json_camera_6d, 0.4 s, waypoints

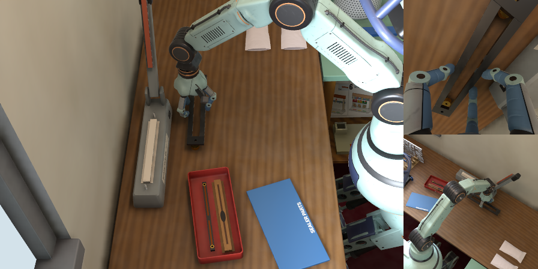R -25 -83 1718, 7 63 77, -100 2 8, 50, tips 0 -41 147, 22 19 144, -22 19 144. Base. Camera 1317, -8 -63 -77
{"arm": {"position": [-0.025, -0.083, 1.718], "rotation": [-0.030, 0.776, -0.630, -0.997, 0.023, 0.076], "gripper": 0.050, "thumb": [0.000, -0.041, 0.147], "index": [0.022, 0.019, 0.144], "middle": [-0.022, 0.019, 0.144]}, "base": [0.000, 0.000, 0.000]}

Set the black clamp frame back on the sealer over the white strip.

{"arm": {"position": [-0.047, -0.056, 1.672], "rotation": [-0.039, 0.777, -0.629, -0.996, 0.017, 0.082], "gripper": 0.036, "thumb": [0.000, -0.021, 0.141], "index": [0.017, 0.005, 0.140], "middle": [-0.017, 0.005, 0.140]}, "base": [0.000, 0.000, 0.000]}
